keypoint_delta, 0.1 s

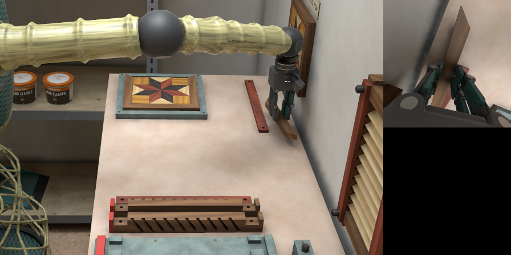R 309 939 1699, 1 100 1, -98 1 -21, 27. Base. Camera 1005, 2 51 86, 100 -4 0

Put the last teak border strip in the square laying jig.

R471486523494501505506501496 B500500500
